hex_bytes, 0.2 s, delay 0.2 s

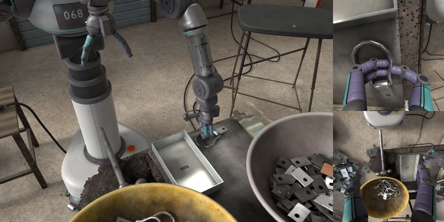R -129 310 509, 0 100 0, 89 0 45, 83, tips 0 -50 96, 8 49 97, -8 49 97. L 110 602 549, 2 99 -11, -22 11 97, 0, tips 0 7 82, 8 -5 84, -8 -5 84. Camera 600, 0 68 74, 100 0 0

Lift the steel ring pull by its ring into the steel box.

800800800800800800000800800800800800800800800800800800800800800800FFF8007EC80180080C80380080E7F9
